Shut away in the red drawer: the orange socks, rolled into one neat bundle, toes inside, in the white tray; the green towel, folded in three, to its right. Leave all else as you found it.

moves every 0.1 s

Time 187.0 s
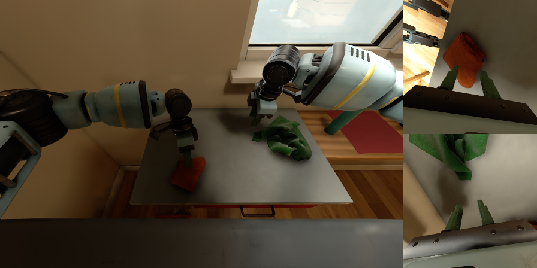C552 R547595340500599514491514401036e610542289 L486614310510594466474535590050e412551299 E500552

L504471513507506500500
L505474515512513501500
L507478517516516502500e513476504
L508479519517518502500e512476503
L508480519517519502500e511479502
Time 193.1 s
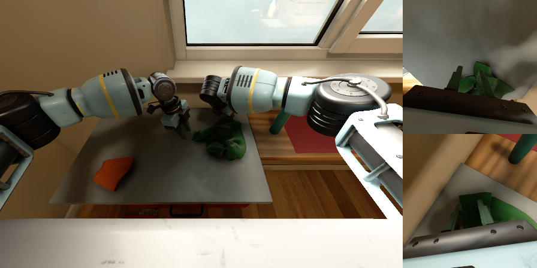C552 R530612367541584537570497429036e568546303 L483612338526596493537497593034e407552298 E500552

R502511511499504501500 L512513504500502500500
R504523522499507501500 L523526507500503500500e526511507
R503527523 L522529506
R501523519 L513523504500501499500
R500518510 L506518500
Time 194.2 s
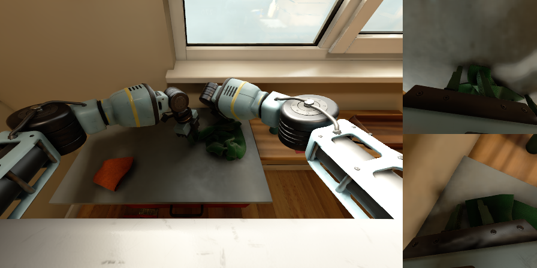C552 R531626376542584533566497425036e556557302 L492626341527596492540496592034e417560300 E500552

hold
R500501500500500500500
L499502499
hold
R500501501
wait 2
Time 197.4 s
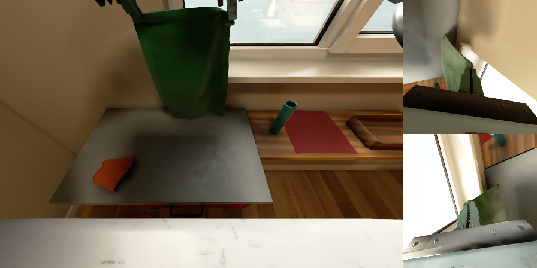C552 R518523360526579556500557418003e567505294 L459524361514582556500444583003e397510286 E500552

hold
R501500499
R501500499
hold
hold
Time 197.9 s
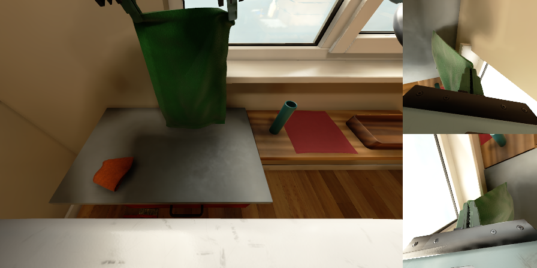C552 R518523360526579556500557418003e568505294 L459524361514582556500444583003e397510286 E500552

hold
hold
hold
hold
hold
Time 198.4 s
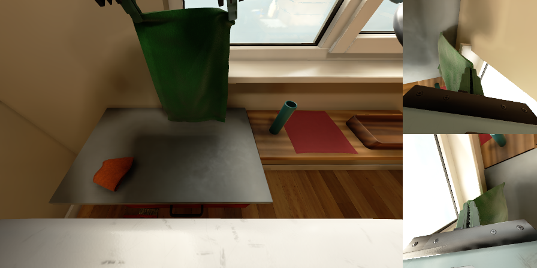C552 R518523360526579556500557418003e568505294 L459524361514582556500444583003e397510286 E500552

hold
hold
R500502498 L500502497
R500515484496500500500e509496497 L500515483497499500500
R500530469492500500500e516492494 L500529467494499499500
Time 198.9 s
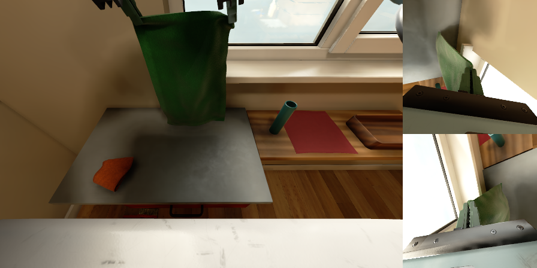C552 R518526357526580554500556417003e569504294 L459526358514583554500445584003e395511285 E500552

R500537460490501500500e517491493 L500536459491500499500
R500537457488501500500e514496496 L500536457489500500500
R500536457487500500500e513497496 L500536457487500500500
R500537457487500501500e510498497 L500536457487500500500
R499535456487501501500e508503500 L500536456487500500500
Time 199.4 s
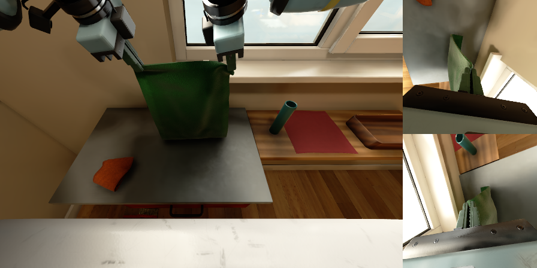C552 R518545335526589537501538408004e577502291 L459546335515591538499462592003e386517282 E500552

R500535455487501500500e507510504 L500535455487500501500
R500535456487500500500e506514506 L500535456487500500500
R500535457487500500500e505514506 L500535457487500500500
R499536457486500500500e504516507 L500536457487500500500
R499536457487500500500e502516507 L500536457487500500500
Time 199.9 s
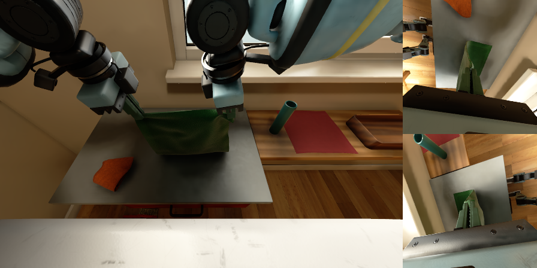C552 R518565311526595515500516401004e580508294 L460565312514598516499483599003e380524279 E500552

R500536458487500500500e502517507 L500537458487500500500
R500535459487500500500 L500536459487500500500
R500536459487500500500 L500535459487500500500
R499536459488500500500 L500535459487500500500e497515499
R499533459488500500500 L500533459488500500500
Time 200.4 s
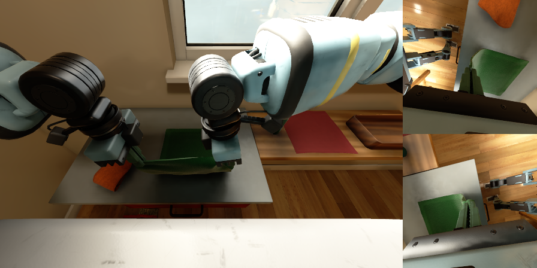C552 R518584289526596493500493400004e580519298 L460585289514599493499507600003e377533278 E500552

R500530460489500500500 L500530460489500500500
R500527462491500501500 L500527462492500500500
R500523466494500501500 L501523467494500500500
R500513479 L500513481
L500504494
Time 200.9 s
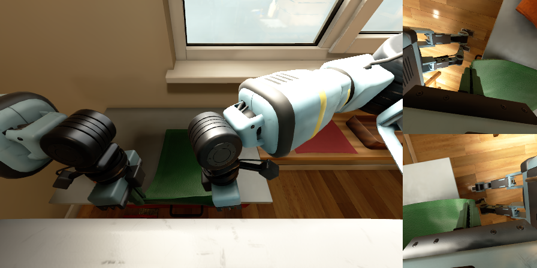C552 R518597270526595481500480402004e577530301 L460598271514597480499520598003e376541278 E500552

hold
R500500500
R500500500499500500500
hold
hold
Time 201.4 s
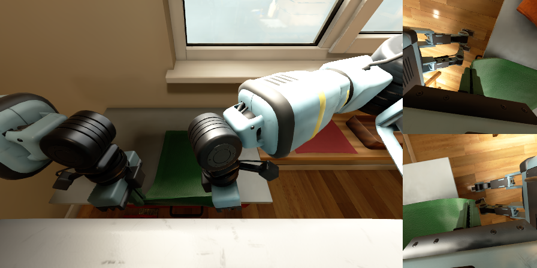C552 R518597270526595480500479402004e577530301 L460598271514597480499520598003e376541278 E500552

hold
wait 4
R502503517496501500500 L501502515496501500500
R504506534492501500500 L502505531492502500500e508502508
R505509541491501499500 L504508539491502500500
R504511540491501499500 L503510539491501500500
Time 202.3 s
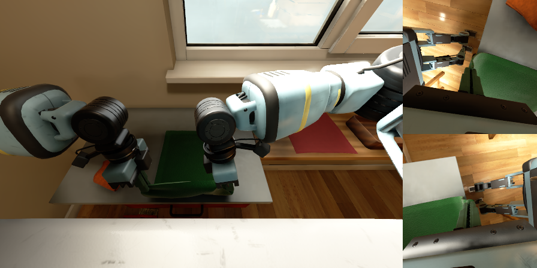C552 R519599282526592471499470405004e581534301 L461600282514595471501529596003e379542281 E500552

R503515537491501500500 L502514536491501500500
R503519535490500500500 L502518534491501500500
R502522531490500500500 L502522530490500501500
R501524527491500500500 L501524527491500501500e520512514
R501525523493500500500 L500524523493500500500
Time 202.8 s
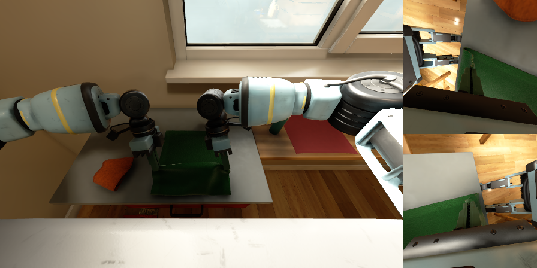C552 R520610300525585454498453412004e578545302 L462610300513588454502546589003e389549288 E500552

R501525519495500500500 L500524519495500500500
R500524516496500500500 L500524516496500500500
R500522513496500500500 L500523514496500500500
R500514508 L500514508
hold
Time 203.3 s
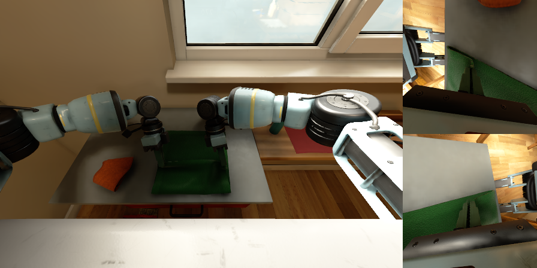C552 R520621308525581448498446416004e572554302 L462621308513584447502553584003e396556292 E500552

L500500500
hold
R501500500
hold
R500500500500500500533 L500500499500500501533
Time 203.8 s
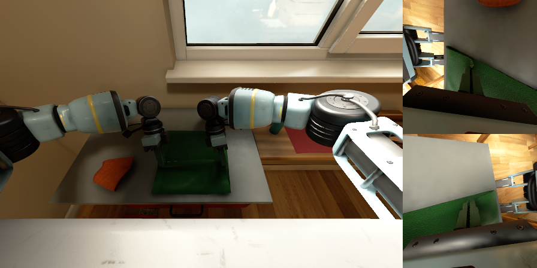C552 R520621308525582448498447415004e572554302 L462621308513584447502553585003e396556292 E500552

hold
L500500500500500500500
hold
hold
hold
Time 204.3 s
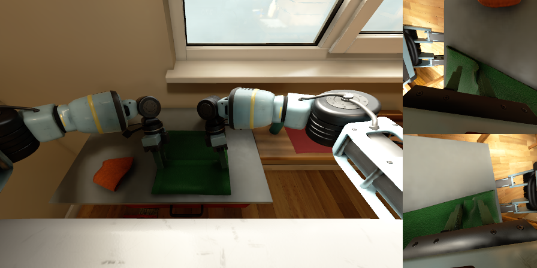C552 R520621308525582448498447415037e572554302 L462621308513584447502553585036e396556292 E500552

R500495503502502504500 L500495505503501502500
R500487511507506512500e526487498 L500485515508504507500
R501481521512508516500 L501480525512505510500
R501483528513507515500 L503483532514503508500e516478510
R500489533513505510500 L502491538514502504500e513483507
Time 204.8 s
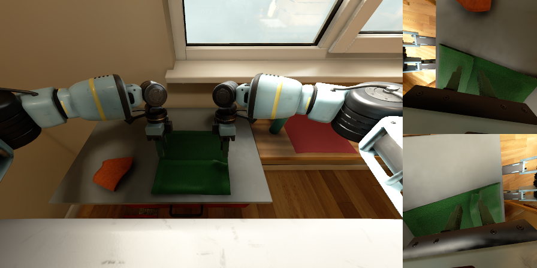C552 R520614318502592462499462408037e583549301 L462614320500593463501537593036e401549296 E500552

R499495540514502504500 L502497543514501502500e513491506
R499500545515500501500 L502502545514500500500e513496506
R499502549515500500500 L503503547514500499500
R499504550515500500500 L503503548514500500500
R499504550515500499500 L503503548514500500500
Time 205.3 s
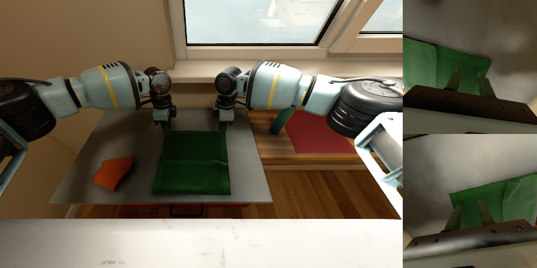C552 R520615343499599488499488401037e580546302 L464615345499599488501512599036e409546299 E500552

R499503541512500499500e485498502 L502503539512500500500
R499501521507500500500 L501502520507500500500
hold
hold
L500500500
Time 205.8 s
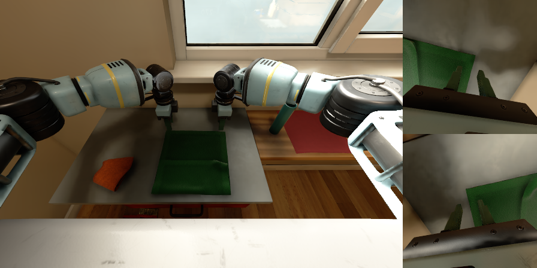C552 R520615352500600497499497400037e576546302 L464615353499600497501503600036e413547300 E500552

R499508500500501500500 L500508501500501499500
R498524499500502500500 L500523503500502499500
R497533498500503499500 L500532503500502499500e507515501
R498527499 L500525502
R500515500 L500514500500501500500
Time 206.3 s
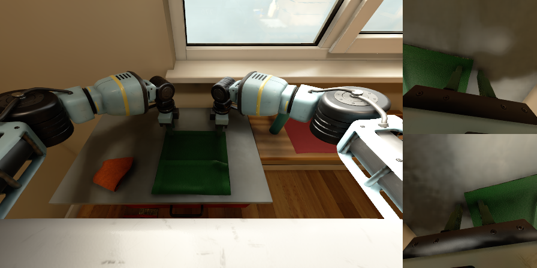C552 R519627351500600497495497400036e574552302 L464626354500600497504503600036e415552300 E500552

L500506499
R500501500
hold
hold
R500501500500500500464 L500502500500500500464
hold
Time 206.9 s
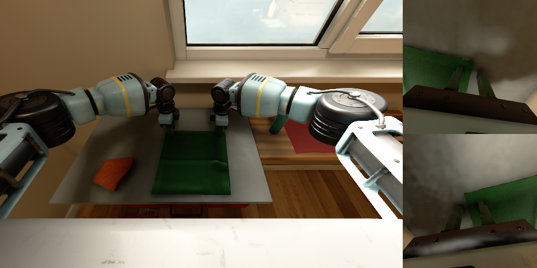C552 R519627351500600497495497400033e573553302 L464627354500600496505504600028e415553300 E500552

hold
L500502500
hold
hold
hold
hold
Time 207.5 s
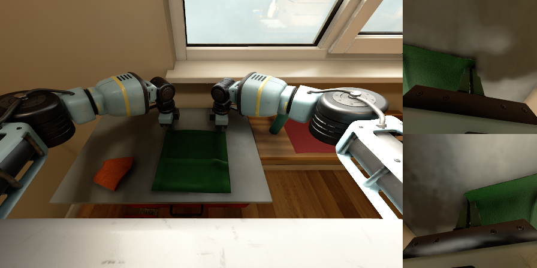C552 R519627352500600497495497400004e573553303 L464626354501600497505503600004e415553301 E500552

R501490490496500500500 L499490490497499501500
R501475480493500501500 L499475479493499501500
R500467475493500501500e515480499 L498467474492500501500
R500465473493500500500 L499464472492500501500
R500468470492499500500 L499468469492499501500e488482497
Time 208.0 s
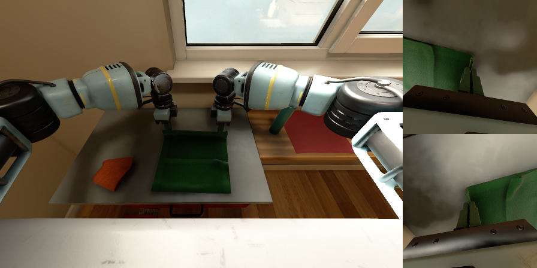C552 R519614341499599487495487401003e579546302 L464614343499599487504513599003e409546299 E500552

R499473468491499501500 L499474467491499501500e488485496
R499479465490500501500 L498479464490500501500e487490495
R499484462490500500500 L499483461490500500500e487494495
R499492460490500500500 L499492459490499500500e486499494
R499498460491500500500 L499498459491499500500e487502494
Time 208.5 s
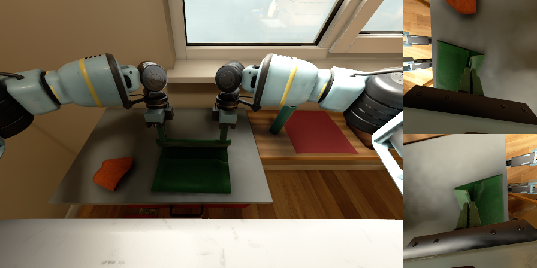C552 R518603321499596471496471404003e586542300 L464603323499596471503529596003e402541296 E500552

R499506461491499500500 L499506460491500501500e488506494
R500513461491499500500 L499512461491500501500e490510495
R500518462492500500500 L499518461491500500500e491513495
R499520463492500501500 L499520463492499500500e492514495
R499522466492500501500 L499522465492499500500e494515496
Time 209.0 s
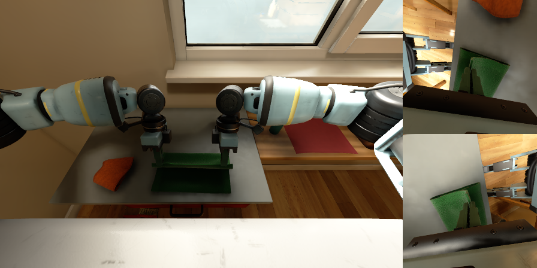C552 R518611300498590457497457410003e590548299 L463611302499590457502543590003e396547293 E500552

R499524470492500500500 L499524469492500500500
R499524475494499500500 L500524474494500500500
R499522480 L500521480
R500513488 L499513489
L500505496
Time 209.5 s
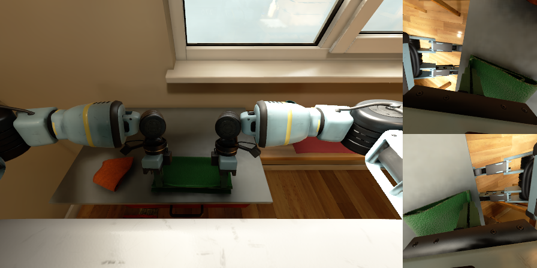C552 R518621288499586450498450414003e591556297 L463621289499587450502550587003e395554292 E500552

hold
L500500500
hold
hold
R500501500500500500532 L500500500500500500531
hold
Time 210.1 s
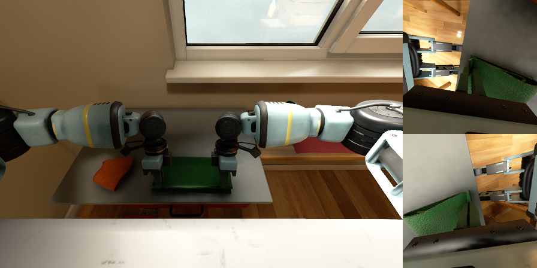C552 R518622288498587450498450413010e591556297 L463622289499587450502550587016e395554292 E500552

hold
hold
hold
hold
R500495498501500500500e500493501 L497493498502500500500
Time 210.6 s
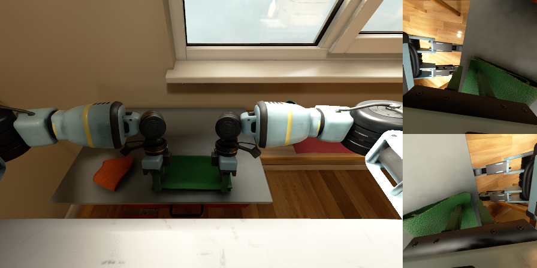C552 R518621288498587450498450414034e591556297 L463621289499587450502550587034e395554292 E500552

R500486493504500499500 L492480493506500500500
R500480492507500499500 L484472494510501500500
R502478495508500500500 L474473499512501500500
R506479502510500500500 L465476508514502499500e466478474
R510481510514499499500 L458479514514502499500e462480467
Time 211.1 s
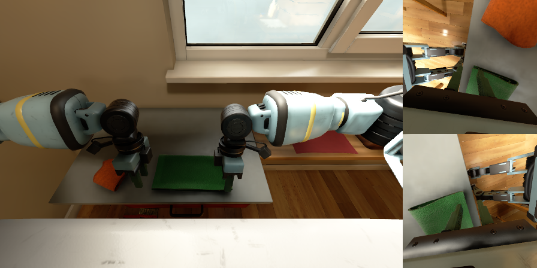C552 R520611287499593464498464407035e595548297 L450608290499595470504530595034e381544283 E500552

R513482516517499499500 L453480518514502499500e462485461
R515482519518499500500 L451481519515502499500e465489457
R516482522518499500500 L451480520515502500500
R517482522518499500500 L451481520514502500500
R513486517514499499500 L462485515511502500500
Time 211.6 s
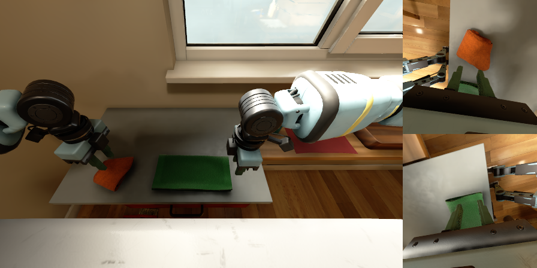C552 R528601297500600497499497400035e603537293 L424598300500600497508503600034e363539260 E500552

R506493508 L481493507506501500500
hold
L501500501
hold
hold
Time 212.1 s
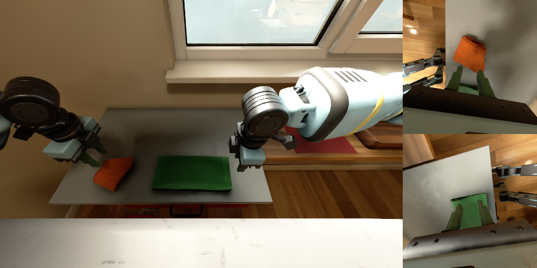C552 R529601298501600500500500400035e604535292 L421596301500600500508500600034e360539255 E500552

hold
R500500500 B494500500
B483501500
B471502500
B459503500
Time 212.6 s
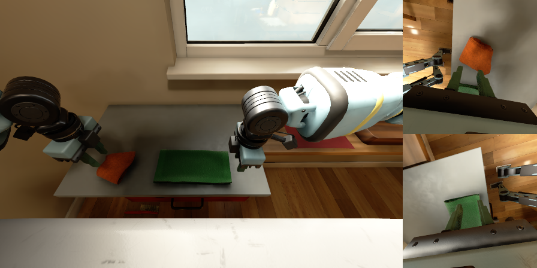C552 R529601298501600499500499400035e604535293 L421597301500600500508501600034e361539256 E500552

B450504500
B443505500
B439505500
B436505500
B435504500
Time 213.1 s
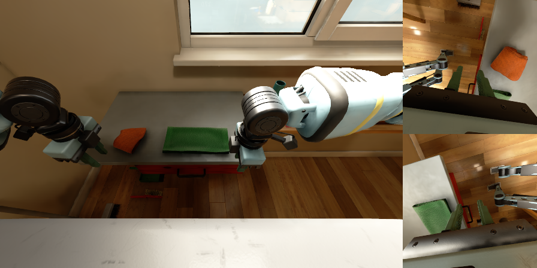C552 R529601298501600499500499400035e605535295 L421597301500600500508500600034e361539258 E500552

B438504500
B443504500
B449504500
B458504500
B468503500
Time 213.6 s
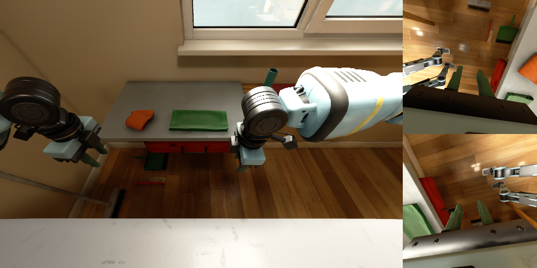C552 R529600299501600500500500400035e605535294 L421596301500600500508500600034e361539257 E500552

B480501500
B491500500
hold
hold
hold
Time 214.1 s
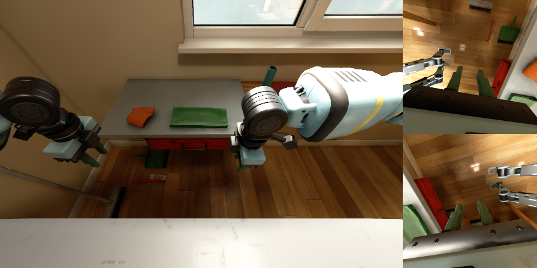C552 R529601298501600499500499400035e604535291 L421597301500600500508500600034e360539254 E500552

hold
hold
hold
hold
R487513512507500500506 L502502522502501500540
R475527523514500500500 L503503544503502500540
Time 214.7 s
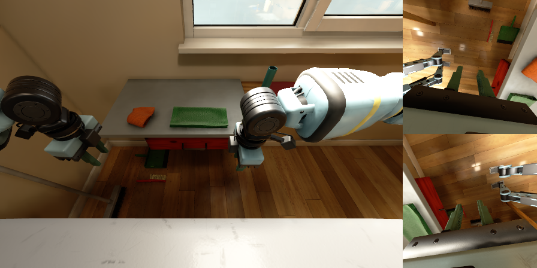C552 R527603301501600504500504400038e602536294 L421597305500600501509499600040e361539257 E500552

R470533528517500500500 L503504554503503500540
R470531529517500500500 L504504553504503500540e518499529
R470530528517500500500 L505503552505503500540e520497529
R469531527517499500500 L504502552505503500526
R469531528518499501500 L503503553505503500500
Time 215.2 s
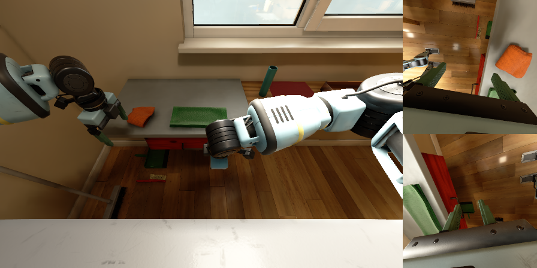C552 R510619315501594533500533406041e584545301 L423598333500600507514493599110e372538273 E500552

R469530528518500501500e463521505 L503503553505503501500
R470530527518500500500e461522503 L504503553505503501500
R470529527517499500500e461524501 L504503553504502500500
R469531527517499501500e461528498 L504505553504502500500
R471526526517500501500 L504503549505503500500
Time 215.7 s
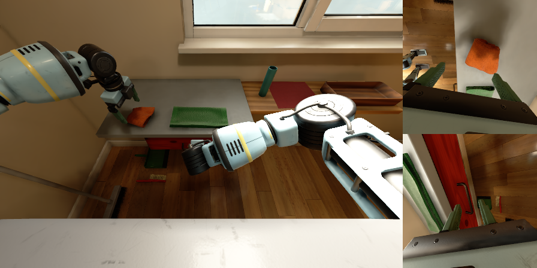C552 R494636330500579561500561421041e563558302 L425600362500599514519486597110e387540288 E500552

R482516515511500500500 L503501530
L501500510
hold
hold
hold
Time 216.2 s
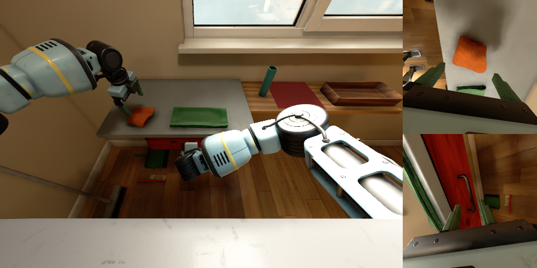C552 R489640334500573568500568427041e557563301 L426600370500599517521483596110e393542291 E500552

hold
R500501501 L499501500
R500501502
L500500501
L500500501
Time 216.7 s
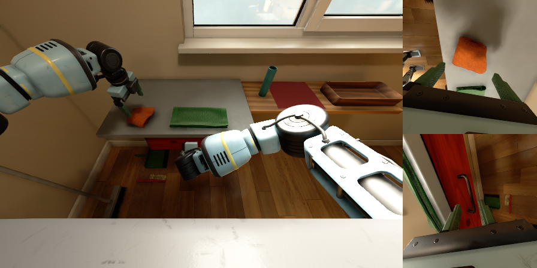C552 R489640334500573568500568427041e557563301 L426601370500598517521483596110e393542291 E500552

hold
hold
R500508506 L495513506495500500500
R500517513 L490526511490500500500
R501521516 L491532511490500500500
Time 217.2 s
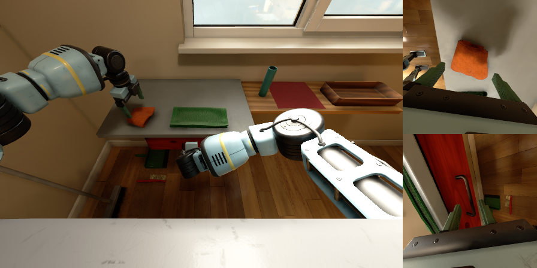C552 R490645338500573568500568427041e556565300 L423608373500600508521492598110e399545295 E500552

R501519516 L493530508493500500500
R500516513 L496529504496500500500
R499514511 L499529502498500500500
R500513512500500501500 L500529502498500501500
R500512511 L500528502
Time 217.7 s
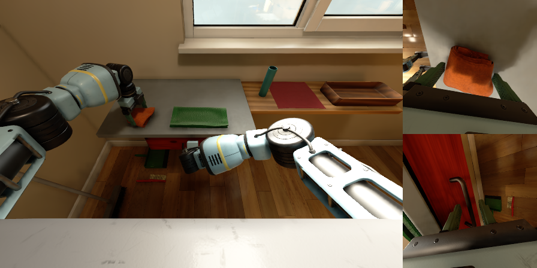C552 R490654345500573568500568427041e554571298 L422624375500600500521500598110e412554299 E500552

R500507506 L501517501499500500500
L500505500
R500500501
hold
hold
R500500501500500500460 L500500500500500500490
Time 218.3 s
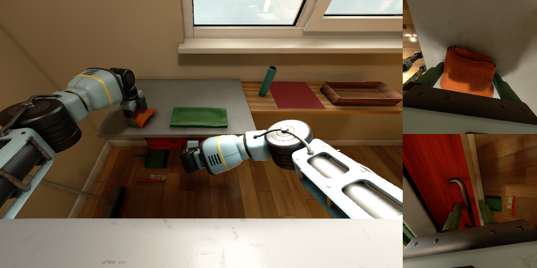C552 R490654346500573568500568427040e553572298 L422627375500600500521500598109e415557300 E500552

L499500500500500500490
L500500500500500500490
L500500500500500500490
L500500500500500500490
L500500500500500500490
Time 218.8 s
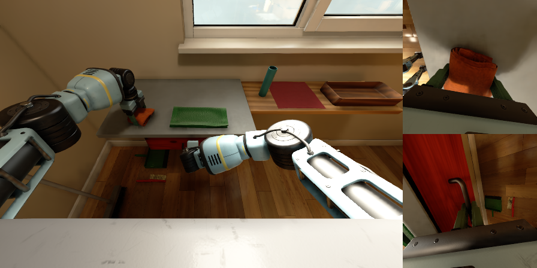C552 R490654346500573568500568427010e553572298 L422627375500600500521500598080e415557300 E500552

L500500500500500500490
L500500500500500500490
L500500500500500500490
L500500500500500500490
L500500500500500500490
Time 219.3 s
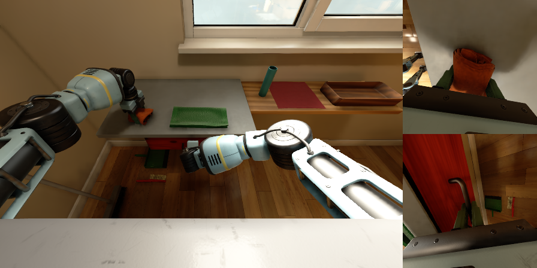C552 R490654346500573568500568427010e553572298 L422627375500600500521500598054e415557300 E500552

L500500500500500500490
L500500500500500500490
L500501500500500500490
L500501500500500500490
L500501500500500500490
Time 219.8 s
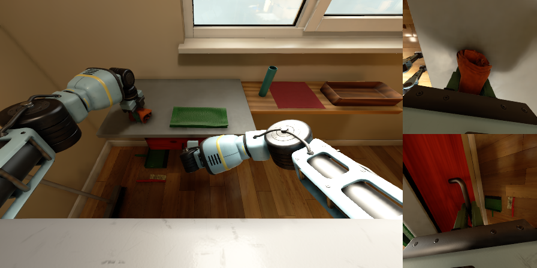C552 R490654346500573568500568427010e553572298 L422627375500600500521500598032e415557300 E500552

L500501500500500500490
L500501500500500500490
L500501500500500500490
L500501500500500500490
L500501500500500500490
